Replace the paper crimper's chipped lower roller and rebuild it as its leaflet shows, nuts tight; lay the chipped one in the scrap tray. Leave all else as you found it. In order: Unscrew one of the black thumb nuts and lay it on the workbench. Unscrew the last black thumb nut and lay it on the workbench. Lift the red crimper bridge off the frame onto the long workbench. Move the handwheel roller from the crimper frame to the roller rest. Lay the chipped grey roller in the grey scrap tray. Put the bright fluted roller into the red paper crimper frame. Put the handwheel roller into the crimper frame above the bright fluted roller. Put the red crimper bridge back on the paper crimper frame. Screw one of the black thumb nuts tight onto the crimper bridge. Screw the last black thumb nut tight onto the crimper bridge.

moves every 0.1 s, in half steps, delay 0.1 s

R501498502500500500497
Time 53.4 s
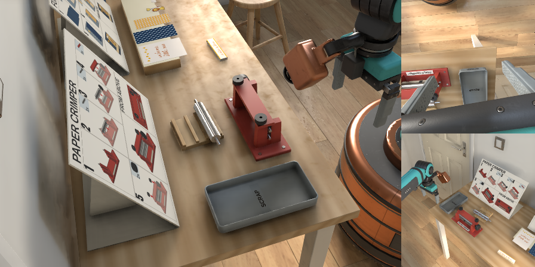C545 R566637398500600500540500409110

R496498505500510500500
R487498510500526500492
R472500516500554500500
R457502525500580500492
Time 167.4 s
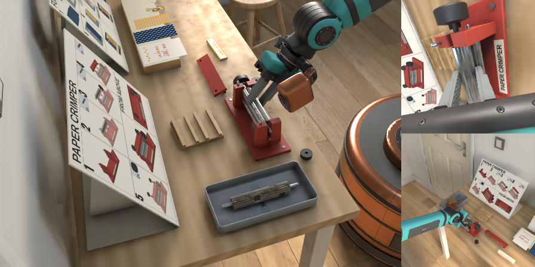C545 R521674443440578483576562521034

R502498499
R507490500
R516472504
R520450511
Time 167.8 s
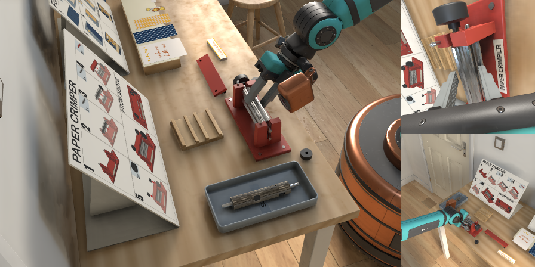C545 R522673443441579483576562521036

R516428516
R498428532504500491500
R473444553508502474500
R452464577511502459500
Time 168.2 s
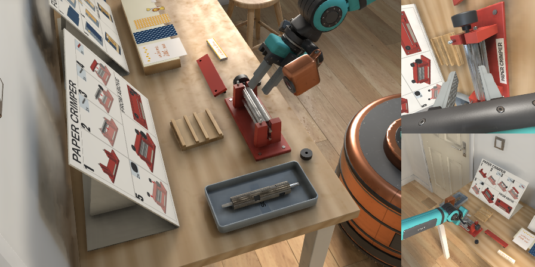C545 R523662446442580484577560522036

R437482595513502451500
R433494604513502451500
R433504607513502451500
R434516606516502451505
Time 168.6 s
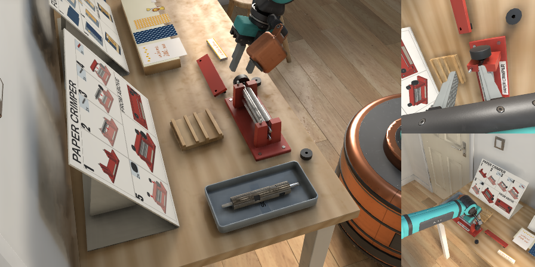C545 R513659461466593490590536524036

R436526605516500451500
R437538602516500451505
R439546601516500451500
R443552593515498454504
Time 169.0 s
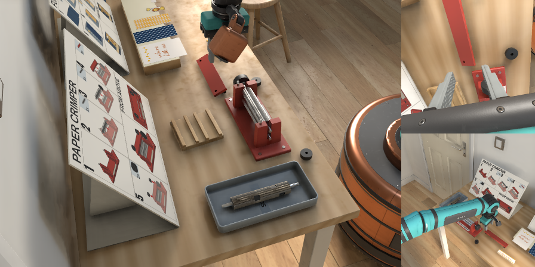C545 R503664479493600497596508526046

R449552583513498460500
R460542565511498468500
R472530547508500479500
R484516528506500487500
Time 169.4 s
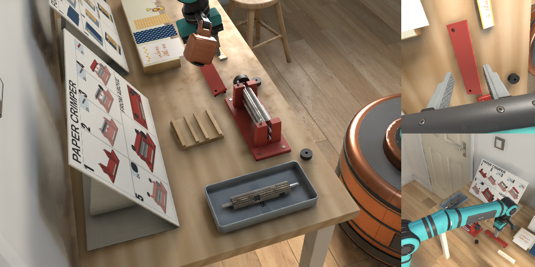C545 R494672492515599504595484527050

hold
R500500504501500497504
hold
R502500499500500500500
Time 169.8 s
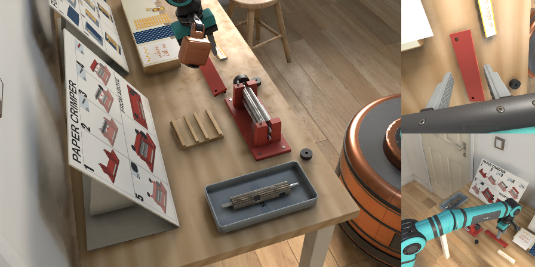C545 R493674495519598505594480527054

R502498499500500500497
R502498499
hold
hold
R508516490502500499500
